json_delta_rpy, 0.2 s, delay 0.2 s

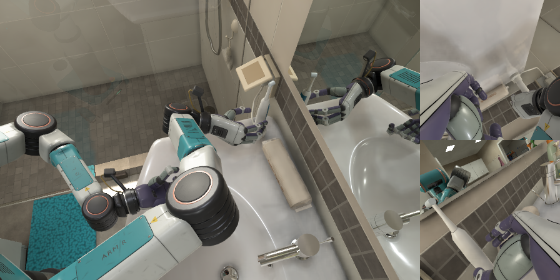R 677 -303 1018, 88 -36 -32, -37 -93 5, 47, tips 15 16 122, 22 79 123, 4 79 123, -13 79 119, -27 81 107. L 446 -218 1008, 76 -47 44, -32 32 89, 24, tips 16 -18 106, 16 -78 105, 6 -36 87, -9 -32 78, -19 -32 70. Camera 264 -408 1633, 41 25 -88, 51 -86 -1

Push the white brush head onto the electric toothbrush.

{"right": {"position": {"x": -4.1, "y": 29.4, "z": 9.9}, "rotation": {"roll": 0.0, "pitch": 0.0, "yaw": 0.1}, "grip": 0.52}, "left": {"position": {"x": 2.0, "y": 1.2, "z": 0.0}, "rotation": {"roll": 0.0, "pitch": 0.0, "yaw": 0.1}}}
